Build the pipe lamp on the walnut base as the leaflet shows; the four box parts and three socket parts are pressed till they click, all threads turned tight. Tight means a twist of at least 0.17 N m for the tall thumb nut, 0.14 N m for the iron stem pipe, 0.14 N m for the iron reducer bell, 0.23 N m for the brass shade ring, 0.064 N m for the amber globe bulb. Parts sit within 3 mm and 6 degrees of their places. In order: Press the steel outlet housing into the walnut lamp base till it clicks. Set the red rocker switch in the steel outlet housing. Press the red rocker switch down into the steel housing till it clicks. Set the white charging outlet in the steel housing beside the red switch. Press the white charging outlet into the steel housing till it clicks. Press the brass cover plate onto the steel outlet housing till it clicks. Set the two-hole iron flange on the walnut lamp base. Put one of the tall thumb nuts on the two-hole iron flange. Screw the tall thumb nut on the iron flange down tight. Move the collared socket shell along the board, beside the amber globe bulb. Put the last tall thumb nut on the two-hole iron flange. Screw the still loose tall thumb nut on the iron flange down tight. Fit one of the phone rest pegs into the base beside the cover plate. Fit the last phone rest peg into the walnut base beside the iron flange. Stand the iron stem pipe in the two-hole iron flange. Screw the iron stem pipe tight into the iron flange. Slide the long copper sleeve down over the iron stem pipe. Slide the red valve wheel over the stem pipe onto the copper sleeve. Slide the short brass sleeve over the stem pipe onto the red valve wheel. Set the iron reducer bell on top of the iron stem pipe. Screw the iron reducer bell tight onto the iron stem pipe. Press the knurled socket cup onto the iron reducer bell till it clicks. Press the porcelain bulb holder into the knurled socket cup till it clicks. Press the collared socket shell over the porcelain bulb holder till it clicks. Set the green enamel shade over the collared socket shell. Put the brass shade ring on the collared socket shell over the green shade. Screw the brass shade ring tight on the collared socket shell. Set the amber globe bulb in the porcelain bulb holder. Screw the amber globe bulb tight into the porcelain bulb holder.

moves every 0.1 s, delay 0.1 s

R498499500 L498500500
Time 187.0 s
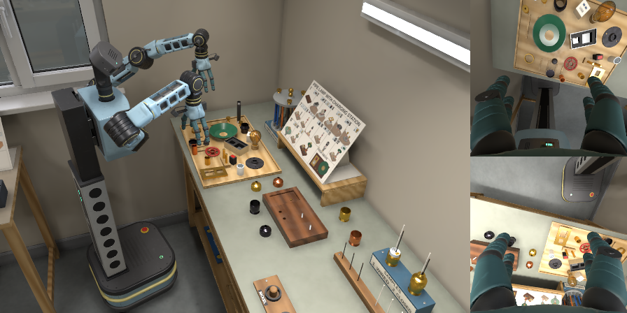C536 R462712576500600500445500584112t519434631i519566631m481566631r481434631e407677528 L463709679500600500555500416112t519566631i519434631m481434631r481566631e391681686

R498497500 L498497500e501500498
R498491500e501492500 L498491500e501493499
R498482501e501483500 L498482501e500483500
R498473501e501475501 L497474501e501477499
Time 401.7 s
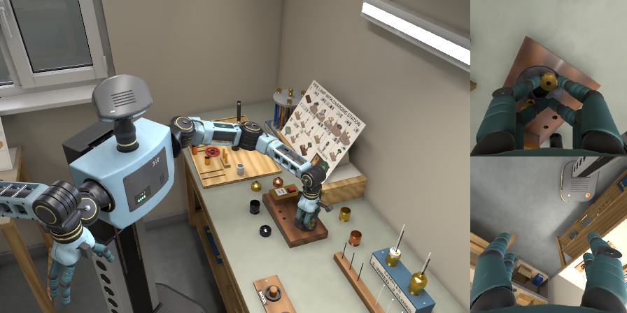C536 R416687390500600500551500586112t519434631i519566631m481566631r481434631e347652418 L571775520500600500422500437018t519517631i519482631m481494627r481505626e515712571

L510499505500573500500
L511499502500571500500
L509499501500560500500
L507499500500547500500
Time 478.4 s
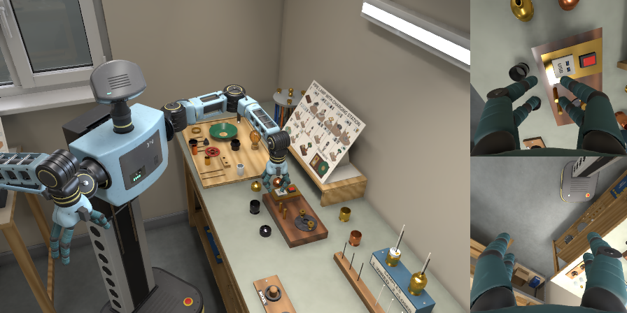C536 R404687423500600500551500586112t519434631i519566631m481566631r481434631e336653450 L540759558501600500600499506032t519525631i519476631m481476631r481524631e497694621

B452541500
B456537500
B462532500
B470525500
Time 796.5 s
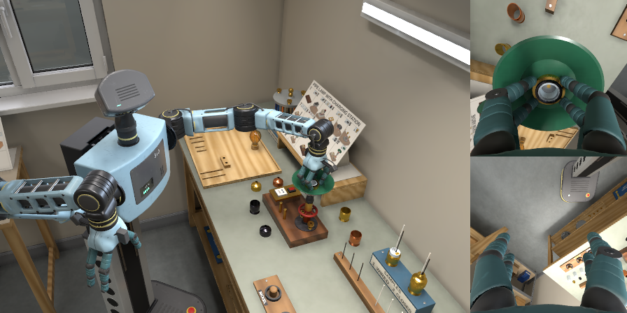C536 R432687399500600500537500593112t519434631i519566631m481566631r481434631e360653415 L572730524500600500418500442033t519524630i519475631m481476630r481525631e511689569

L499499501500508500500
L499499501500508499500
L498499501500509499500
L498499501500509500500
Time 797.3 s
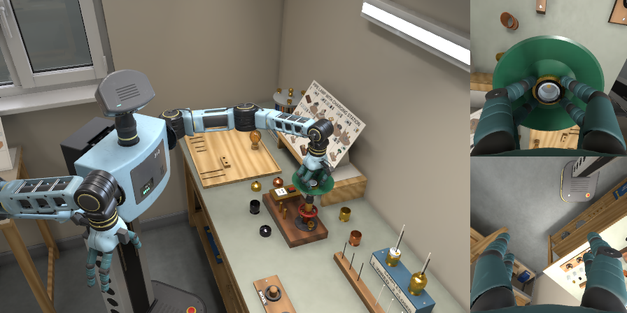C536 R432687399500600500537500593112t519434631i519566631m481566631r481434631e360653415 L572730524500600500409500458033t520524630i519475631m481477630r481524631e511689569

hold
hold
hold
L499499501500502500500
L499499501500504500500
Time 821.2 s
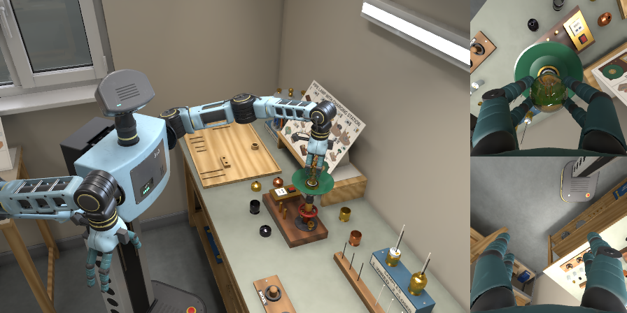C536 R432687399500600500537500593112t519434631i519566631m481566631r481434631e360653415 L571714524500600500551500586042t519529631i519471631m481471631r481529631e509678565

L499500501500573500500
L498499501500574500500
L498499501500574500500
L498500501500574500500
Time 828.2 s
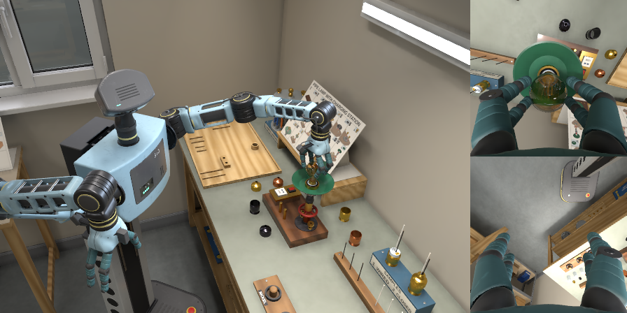C536 R432687399500600500537500593112t519434631i519566631m481566631r481434631e360653415 L571714524500600500447500585051t519534631i519467631m481466631r481534631e509677565

L498500501500511500500
L498500501500525500500t500495500m500505500r500495500
L499500501500539500500t500498500i500501500m500501500r500498500
L499500501500554500500i500502499m500502499r500498499
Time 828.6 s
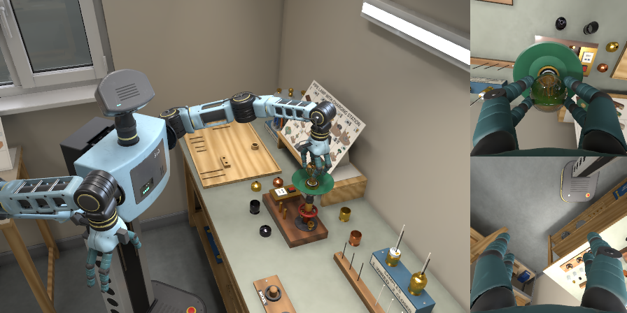C536 R432687399500600500537500593112t519434631i519566631m481566631r481434631e360653415 L571714524500600500462500593043t519530631i519471632m481469632r481530631e509677566

L499500501500564500500
L499499501500570500500
L499499501500572500500i500501500r500499500
L499499501500573500500
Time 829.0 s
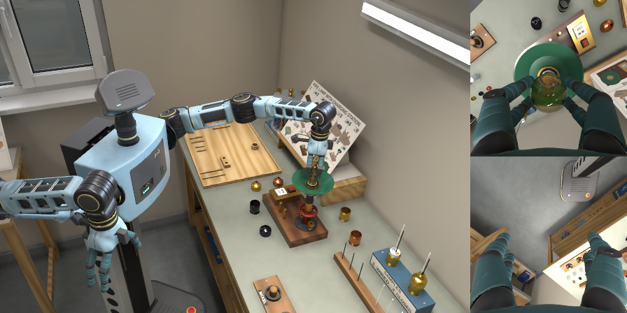C536 R432687399500600500537500593112t519434631i519566631m481566631r481434631e360653415 L571714524500600500542500591042t519530631i519471631m481470631r481530631e509677565

L498499501500574500500
L498500501500574500500
L498500501500574500500
L499500501500573500500
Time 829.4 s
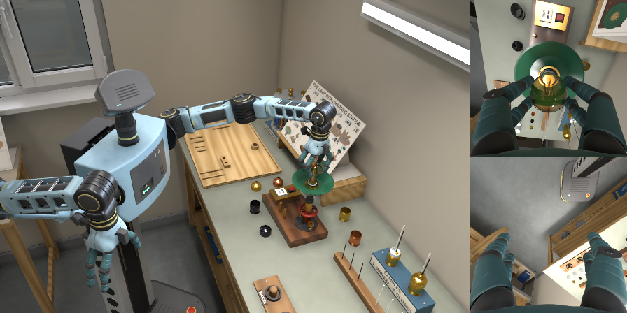C536 R432687399500600500537500593112t519434631i519566631m481566631r481434631e359653415 L571714524500600500592500539042t519530631i519471631m481470631r481530631e509678565

L499499501500573500500
L499499501500573500500
L498500501500574500500
L498500501499574500500
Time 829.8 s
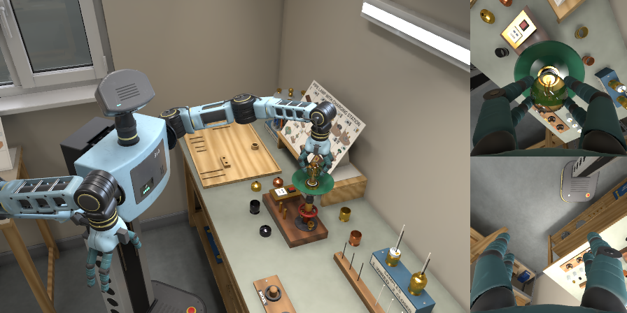C536 R432687399500600500537500593112t519434631i519566631m481566631r481434631e359653415 L571714524500600500590500457042t519530631i519471631m481470631r481530631e509678565

L498499501499574500500
L498499501500573500500
L498499501500573500500
L498500501500573500500
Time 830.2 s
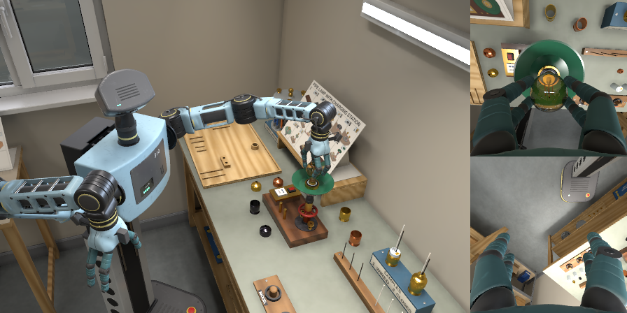C536 R432687399500600500537500593112t519434631i519566631m481566631r481434631e359653415 L571715524500600500518500402043t519530631i519471631m481470631r481530631e510679566

L498499501500574500500
L498499501500574500500
L498499501500574500500
L498500501500573500500
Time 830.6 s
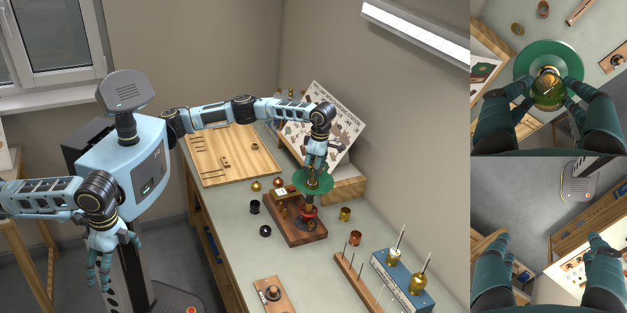C536 R432687399500600500537500593112t519434631i519566631m481566631r481434631e359653415 L571715524500600500438500421043t519530631i519471631m481470631r481530631e510679566

L498500501500573500500
L498499501499573500500
L498499501499572500500
L498499501500561500500
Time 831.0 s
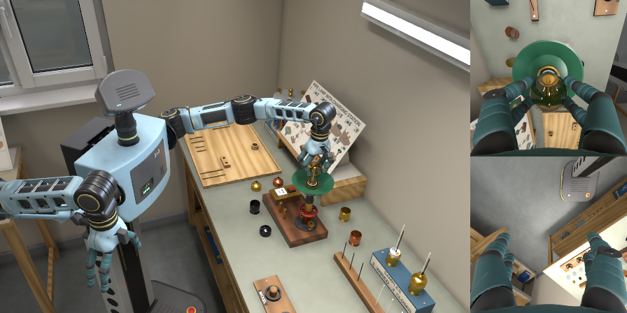C536 R432687399500600500537500593112t519434631i519566631m481566631r481434631e359653415 L571715524500600500402500483043t519530631i519471631m481469631r481530631e510679566

L498500501500548500500
L498500501500529500500
hold
hold
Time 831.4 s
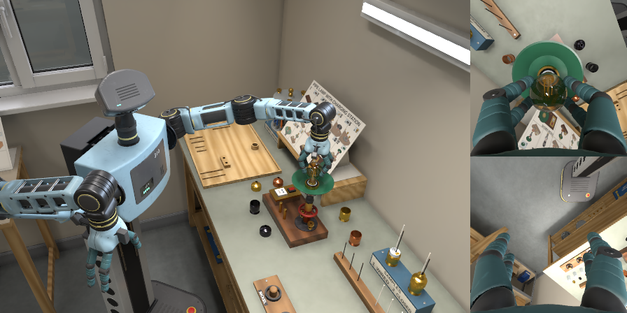C536 R432687399500600500537500593112t519434631i519566631m481566631r481434631e359653415 L571715524500600500406500535043t519530631i519471631m481469631r481530631e510679566

hold
L499499501
hold
hold
hold
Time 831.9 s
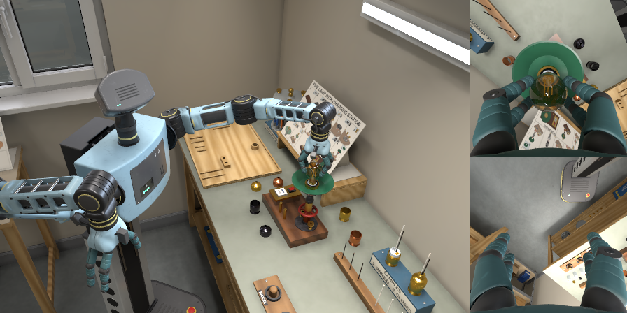C536 R432687399500600500537500593112t519434631i519566631m481566631r481434631e359653415 L571715524500600500407500536043t519530631i519471631m481469631r481530631e510679566

Li500501500m500501500
L498499501500497500500t500499500i500499500m500499500r500499500
L498499501500490500500t500502500i500498500m500498500r500502500
L498499501500481500500t500504500i500496500m500496500r500504500
L499499502500467500500
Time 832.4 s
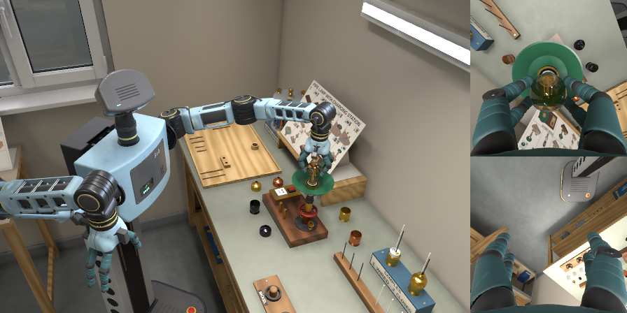C536 R432687399500600500537500593112t519434631i519566631m481566631r481434631e359653415 L571715524500600500404500527046t519531631i519469631m481467631r481531631e510679566

L499500502500455500500t500503500
L499500501500443500500i500498500m500501500
L499500501500435500500m500501500
L499500501500430500500
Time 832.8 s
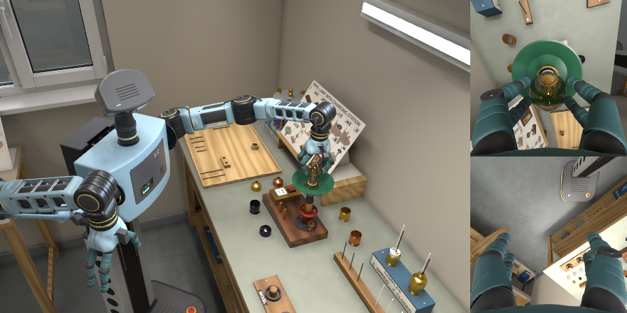C536 R432687399500600500537500593112t519434631i519566631m481566631r481434631e360653415 L571715524500600500405500469051t519534631i519466631m481466631r481533631e510679566

L499499501500429500500
L499499501500428500500e499496498
L499499501500428500500
L499500501500428500500
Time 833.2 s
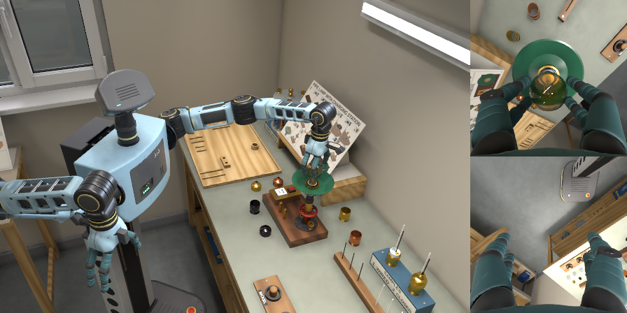C536 R432687399500600500537500593112t519434631i519566631m481566631r481434631e360653415 L571715524500600500458500409051t519534631i519466631m481466631r481533631e510679565

L498499501500429500500
L498500501500429500500
L499499501500428500500
L499500501500428500500
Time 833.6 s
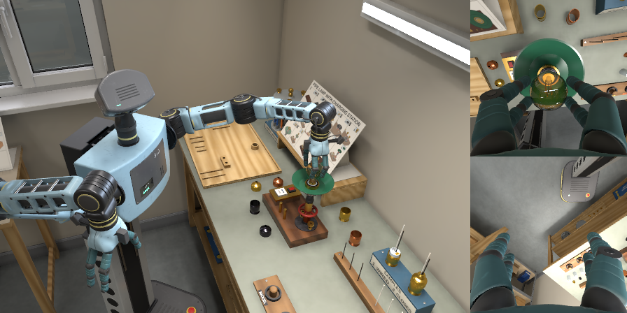C536 R432687399500600500537500593112t519434631i519566631m481566631r481434631e360653415 L571715524500600499528500404052t519534631i519466631m481466631r481533631e510678566

L499500501500428500500
L499500501500428500500
L499499501500428500500
L499499501500428500500
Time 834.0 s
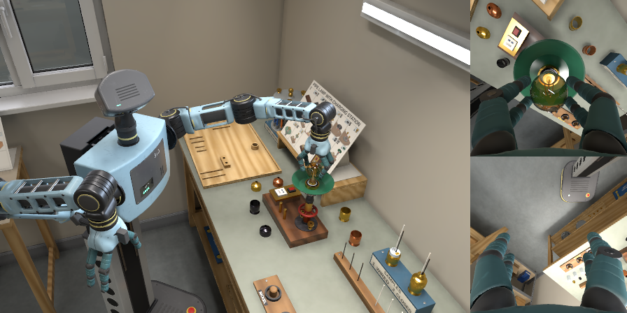C536 R432687399500600500537500593112t519434631i519566631m481566631r481434631e360653415 L571715524500600499594500465052t519534631i519466631m481466631r481533631e510678566

L498499501500429500500
L498500501500429500500
L499500502500429501500
L499500502500428501500
